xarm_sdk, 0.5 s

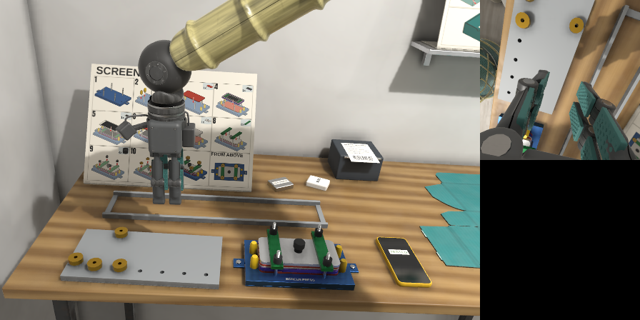R 794 20 130, -2 0 -100, 88 -47 -1, 40. Base. Camera 172 249 533, 76 -47 -46, -49 -87 7
arm.set_servo_cartesian([793.9, 19.8, 130.0, -179.2, 0.7, 61.9])
arm.set_gripper_position(305)
base.move(0.0, 0.0, 0.0)

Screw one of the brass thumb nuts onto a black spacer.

arm.set_servo_cartesian([838.5, 101.1, 90.0, -179.5, -0.4, 91.8])
